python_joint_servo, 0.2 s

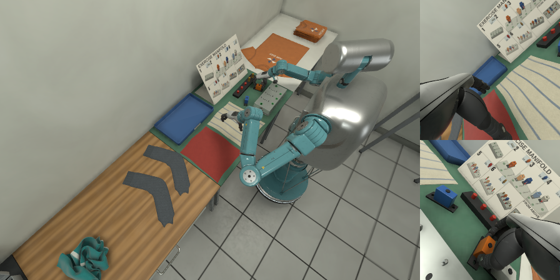R joints 29 33 -28 113 25 -79 26, 505 -208 37, 0 0 -100, 98 19 0, 36, tips 15 20 124, 21 70 125, 4 71 125. L joints 35 55 -25 140 42 -96 52, 425 259 158, 0 0 -100, -100 0 0, 96, tips 15 12 123, 21 -106 124, 4 -106 125. Torso joints 286. Base. Camera 141 807 1064, 31 -37 -87, -78 -62 -1
right.servo_j([0.498, 0.580, -0.492, 1.977, 0.439, -1.371, 0.459])
right.gripper.move(0.036)
right.move_thumb(0.015, 0.020, 0.124)
right.move_index(0.021, 0.070, 0.125)
right.move_middle(0.004, 0.071, 0.125)
left.servo_j([0.607, 0.966, -0.428, 2.442, 0.727, -1.677, 0.904])
left.gripper.move(0.096)
left.move_thumb(0.015, 0.012, 0.123)
left.move_index(0.021, -0.106, 0.124)
left.move_middle(0.004, -0.106, 0.125)
torso.move(0.286)
base.move(0.000, 0.000, 0.000)

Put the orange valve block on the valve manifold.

right.servo_j([0.498, 0.581, -0.492, 1.977, 0.439, -1.371, 0.459])
right.gripper.move(0.019)
right.move_thumb(0.018, 0.052, 0.114)
right.move_index(0.020, 0.051, 0.119)
right.move_middle(0.004, 0.061, 0.122)
left.servo_j([0.608, 0.965, -0.429, 2.442, 0.727, -1.677, 0.904])
